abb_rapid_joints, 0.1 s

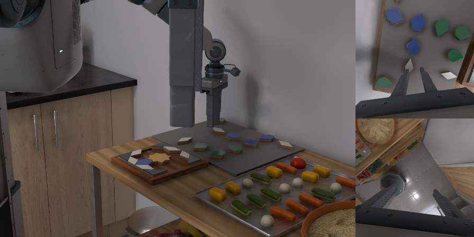R joints -2 120 8 124 118 -78 34, 404 -445 1332, 0 0 -100, 0 -100 0, 128. L joints 66 82 -106 80 95 -50 -27, 413 700 914, 0 -1 -100, -41 -91 1, 37. Torso joints 916. Base. Camera 445 -994 1487, -9 94 -32, 100 10 1
T_ROB_R: MoveAbsJ [-2.1,119.6,8.3,124.5,117.9,-78.1,34.2], vmax, fine, tool0;
T_ROB_R: g_MoveTo 128.0;
T_ROB_L: MoveAbsJ [66.2,82.0,-105.8,80.5,94.6,-50.3,-26.9], vmax, fine, tool0;
T_ROB_L: g_MoveTo 37.1;
Set_torso [916.0];
Set_base [0.0,0.0,0.0];

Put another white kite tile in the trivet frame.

T_ROB_R: MoveAbsJ [-1.9,119.5,8.2,124.5,117.9,-78.1,34.2], vmax, fine, tool0;
T_ROB_L: MoveAbsJ [65.6,80.1,-105.5,75.5,96.9,-50.4,-28.9], vmax, fine, tool0;
Set_base [-0.1,0.0,0.0];
